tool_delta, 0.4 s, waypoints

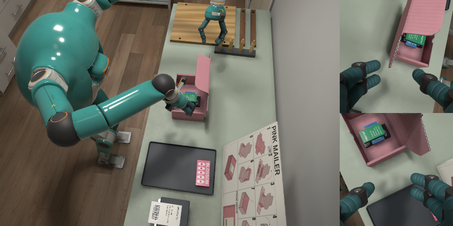R 20 858 531, 25 94 25, 85 -10 -51, 51, tips 0 -40 146, 12 28 147, -12 28 147. L 156 851 877, -11 87 -48, -98 -19 -11, 45, tips 0 32 146, 12 -30 146, -12 -31 146. Base. Camera 1095, -3 86 51, 100 3 0

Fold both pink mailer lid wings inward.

R535569516521508480479t500513498i500490498m500491498 L503497502510490517501t500500500i500500500m500500500 B500500500
